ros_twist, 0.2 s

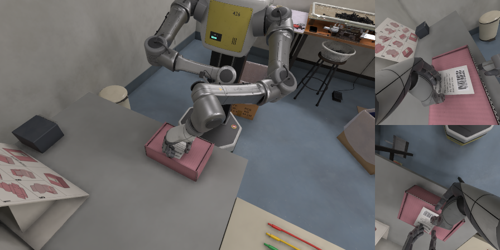R 645 78 911, 94 -21 -28, -28 2 -96, 10, tips 15 32 134, 16 68 135, 7 47 80, -11 44 72. L 770 89 893, -5 12 -99, -37 92 13, 35, tips 15 -27 135, 26 -80 136, 6 -75 136, -11 -75 132. Base. Camera 1143 269 1484, -62 -26 -74, -45 89 6

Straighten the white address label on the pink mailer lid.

right_twist: {linear: {x: 0.000, y: 0.000, z: 0.000}, angular: {x: 0.00, y: 0.00, z: 0.00}}
right_gripper: {position: 0.010}
right_thumb: {thumb_x: 0.000, thumb_y: 0.000, thumb_z: 0.000}
right_index: {index_x: 0.000, index_y: 0.000, index_z: 0.000}
right_middle: {middle_x: 0.000, middle_y: 0.000, middle_z: 0.000}
right_ring: {ring_x: 0.000, ring_y: 0.000, ring_z: 0.000}
left_twist: {linear: {x: 0.000, y: 0.000, z: 0.000}, angular: {x: 0.00, y: 0.00, z: 0.00}}
left_gripper: {position: 0.042}
left_thumb: {thumb_x: 0.000, thumb_y: 0.000, thumb_z: 0.000}
left_index: {index_x: 0.000, index_y: 0.006, index_z: 0.000}
left_middle: {middle_x: 0.005, middle_y: 0.000, middle_z: -0.003}
left_ring: {ring_x: 0.000, ring_y: 0.000, ring_z: 0.000}
cmd_vel: {linear: {x: 0.000, y: 0.000}, angular: {z: 0.00}}
